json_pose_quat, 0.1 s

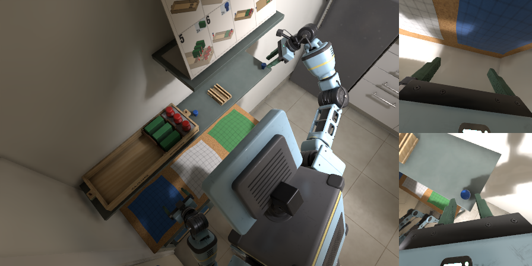R 433 -639 1119, 51 27 -82, 46 -89 0, 44. L 501 140 856, 80 -17 -57, 20 98 -1, 110. Base. Camera 253 212 1978, 27 -35 -90, -84 -54 -4
{"right": {"position": [0.433, -0.639, 1.119], "rotation": [0.072, -0.927, -0.227, -0.290], "gripper": 0.044}, "left": {"position": [0.501, 0.140, 0.856], "rotation": [0.461, 0.088, 0.882, -0.050], "gripper": 0.110}, "base": [0.000, 0.000, 0.000]}

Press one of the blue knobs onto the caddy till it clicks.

{"right": {"position": [0.436, -0.637, 1.117], "gripper": 0.041}}
